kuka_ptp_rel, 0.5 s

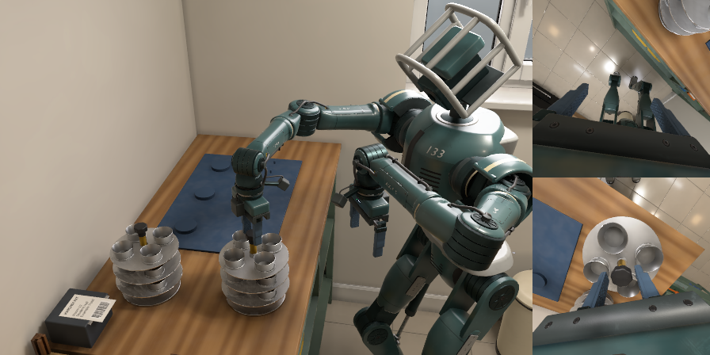R joints 101 3 -96 52 -79 93 -143, 568 -17 203, 0 -2 -100, -20 98 -2, 46. L joints 109 42 -89 126 110 -93 84, 329 126 235, 0 0 -100, 0 -100 0, 110. Torso joints 415. Base. Camera 839 1053 1021, -24 -83 -51, -95 30 -4

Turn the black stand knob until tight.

R: PTP_REL {A1 -0.01, A2 -0.08, A3 0.02, A4 -0.08, A5 0.02, A6 -0.03, A7 -0.32}
R: GRIP(0.0)
